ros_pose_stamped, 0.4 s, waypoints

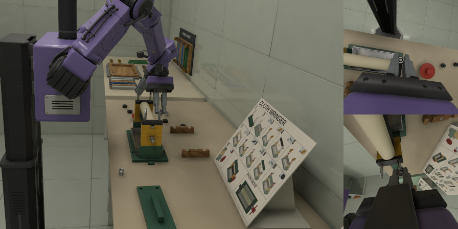R 376 -65 199, 0 -53 -85, 100 0 0, 16. L 325 186 201, -52 0 -85, 0 100 -1, 16. Base. Camera 146 -1285 605, 21 92 -32, 98 -19 8
right_pose: {position: {x: 0.3764, y: -0.0654, z: 0.1990}, orientation: {x: 0.680, y: 0.681, z: -0.192, w: 0.194}}
right_gripper: {position: 0.0157}
left_pose: {position: {x: 0.3249, y: 0.1859, z: 0.2005}, orientation: {x: -0.002, y: -0.962, z: 0.002, w: 0.272}}
left_gripper: {position: 0.0156}
base: {forward: 0.0000, left: 0.0000, turn_left: 0.000}

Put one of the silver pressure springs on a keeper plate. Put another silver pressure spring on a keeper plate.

right_pose: {position: {x: 0.3778, y: -0.0648, z: 0.1864}, orientation: {x: 0.680, y: 0.681, z: -0.192, w: 0.195}}
right_gripper: {position: 0.0000}
left_pose: {position: {x: 0.3247, y: 0.1858, z: 0.1878}, orientation: {x: -0.002, y: -0.962, z: 0.002, w: 0.272}}
left_gripper: {position: 0.0000}
base: {forward: -0.0002, left: 0.0000, turn_left: 0.000}
